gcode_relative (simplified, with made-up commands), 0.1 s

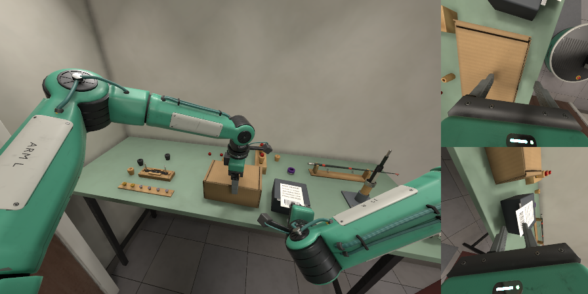R 510 -131 87, 85 -9 -53, 52 -5 85, 35. L 601 54 115, 8 0 -100, -100 1 -8, 90. Base. Camera 133 28 531, 85 16 -51, 19 -98 1

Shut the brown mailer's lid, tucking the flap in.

T1 G91 G1 X8.3 Y-1.9 Z-0.1
T2 G91 G1 X10.8 Y0.9 Z9.0 A0.0 B0.5 C-0.2 S70.6
